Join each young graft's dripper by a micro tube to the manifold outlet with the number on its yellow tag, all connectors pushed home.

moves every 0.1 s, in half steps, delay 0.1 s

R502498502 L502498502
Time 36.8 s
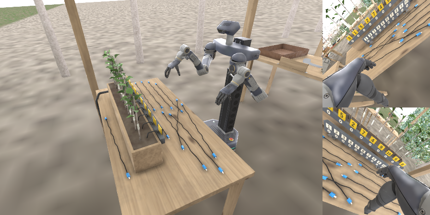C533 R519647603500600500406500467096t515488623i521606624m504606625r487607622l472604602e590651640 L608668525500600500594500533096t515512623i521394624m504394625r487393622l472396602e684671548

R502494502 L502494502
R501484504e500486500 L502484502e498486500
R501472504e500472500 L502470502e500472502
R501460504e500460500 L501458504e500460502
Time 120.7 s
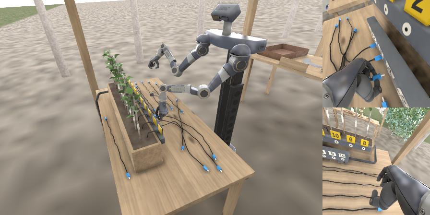C533 R473657673501595470400499494016t517525607i517569608m506543574r490540566l479539560e530651638 L482702524457589512459469585003t518466606i518441608m507455563r490457555l478458551e571651536

L487496491
L491498494
L493498495
L493498495t501494497i501507497
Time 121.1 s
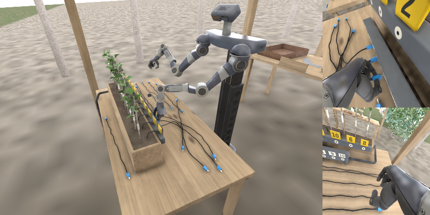C533 R474657673501595470400499494016t517525607i517569608m506543574r490540566l479539560e530651638 L479702523457589512459469585003t517466606i518441608m507455563r490457555l478458551e568648536

Lt502493497i502508496
L496496497t502492496i502509495
Lt502491495i502511494
Lt503490495i502512494
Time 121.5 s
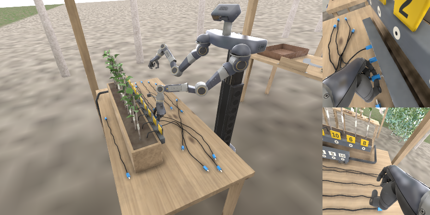C533 R474657673501595470400499494016t517525607i517569608m506543574r490540566l479539560e530651638 L479702523457589512458469585002t517466605i519441608m507455563r490457555l478458551e568647536

Lt504483490i504518489m500500501r500500501l500500501
Lt505473482i506526480
L494494499t506470478i507528476
L490494498t506469476i507529475
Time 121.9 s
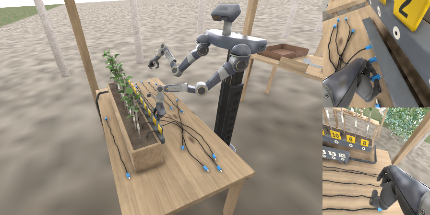C533 R474657673501595470400499494016t517525607i517569608m506543574r490540566l479539560e530651638 L479702523457589512458469585001t517464605i518442607m507455564r490457556l478458551e567647536

L488492498m500500499
L484490497i508530475
L487492495t507472478r500500499l500500499
L489492496
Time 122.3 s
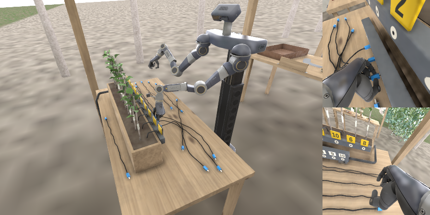C533 R474657673501595470400499494016t517525607i517569608m506543574r490540566l479539560e530651638 L477702523457590512458469585000t516462604i518440607m507455563r490457556l478458551e566644536

hold
hold
L495494495t506476483i507529480
L500496498t503489494i503514494
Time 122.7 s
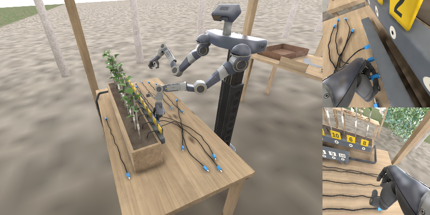C533 R474657673501595470400499494016t517525607i517569608m506543574r490540566l479539560e530651638 L477702523457589512458469585000t516462604i518440607m507455563r490457556l478458551e566644536

L500498498t500501500i500501500
L500498498t499502500i499498500
L506496499502500500500t499502499i498497499
L518496501502496498500t500503501i499497499
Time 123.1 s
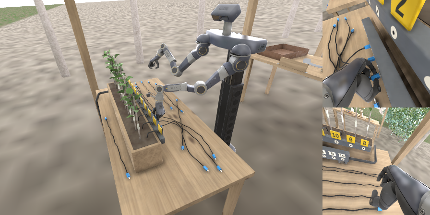C533 R473657673501595470400499494016t517525607i517569608m506543574r490540566l479539560e530651638 L477702524456589512458468585003t516465605i518437608m507455563r490457556l478458551e567646536

L524498503502494498500t500506501i499496499m500501504r500501504l501501503
L524498505502496500500t501507502i499497500m500502507r500501503l500501503
L524496505504496501500t501504501i500499500m500501509r500502507l501502506
L522496504504494499500r500501504l500501503
